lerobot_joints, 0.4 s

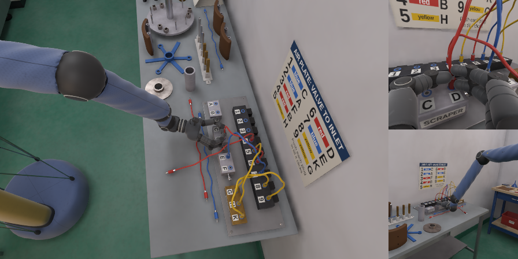R joints 14 83 -81 72 -20 -74 -91, 242 -1185 72, -8 -99 -12, -100 8 -3, 0, tips 0 -14 159, 15 4 161, -15 12 160. Torso joints 899. Base. Camera -252 -1130 1041, 46 7 -88, 13 -99 -1
{"j1.pos": 14.3, "j2.pos": 82.9, "j3.pos": -81.5, "j4.pos": 72.1, "j5.pos": -20.3, "j6.pos": -73.9, "j7.pos": -91.1, "grip.pos": 0, "thumb_x.pos": 0.0, "thumb_y.pos": -14.3, "thumb_z.pos": 159.1, "index_x.pos": 15.2, "index_y.pos": 4.2, "index_z.pos": 160.8, "middle_x.pos": -15.2, "middle_y.pos": 12.1, "middle_z.pos": 160.4, "t1.pos": 899.2, "forward.pos": 0.0, "left.pos": 0.0, "turn_left.pos": 0.0}

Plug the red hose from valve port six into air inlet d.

{"j1.pos": 14.4, "j2.pos": 82.7, "j3.pos": -82.2, "j4.pos": 72.0, "j5.pos": -18.8, "j6.pos": -75.7, "j7.pos": -91.6, "grip.pos": 0, "thumb_x.pos": 0.0, "thumb_y.pos": 3.1, "thumb_z.pos": 147.4, "index_x.pos": 15.2, "index_y.pos": -11.5, "index_z.pos": 150.7, "middle_x.pos": -15.2, "middle_y.pos": -3.1, "middle_z.pos": 151.2, "t1.pos": 898.9, "forward.pos": 0.0, "left.pos": 0.0, "turn_left.pos": 0.0}
